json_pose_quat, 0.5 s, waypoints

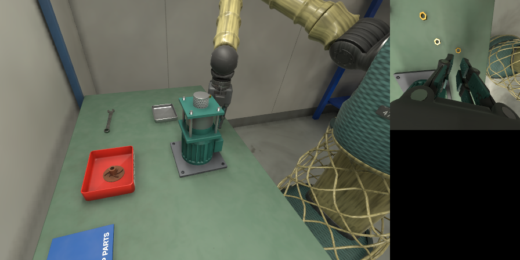R 522 -344 820, 0 0 -100, -86 51 0, 18. Camera 869 151 1234, -37 -70 -61, -90 43 5
{"arm": {"position": [0.522, -0.344, 0.820], "rotation": [0.001, 0.495, -0.869, -0.001], "gripper": 0.018}}

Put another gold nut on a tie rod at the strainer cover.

{"arm": {"position": [0.507, -0.369, 0.783], "gripper": 0.025}}
